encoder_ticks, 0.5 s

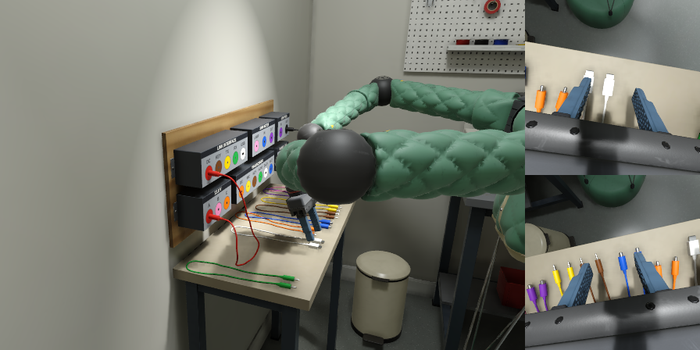R joints 97 35 -106 109 -68 84 -110, 639 -63 873, -36 0 -93, 0 100 0, 60. L joints 95 39 -108 109 -72 84 -118, 646 126 832, -37 2 -93, 6 100 0, 59. Torso joints 589. Base. Camera 424 1116 1321, 34 -89 -30, -93 -36 1
3151,2443,845,3293,1270,2998,797,60,3127,2496,820,3290,1231,3008,711,59,589,0,0,2048

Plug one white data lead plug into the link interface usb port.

3149,2443,845,3291,1269,2997,795,60,3127,2494,820,3287,1231,3009,711,59,589,0,0,2048
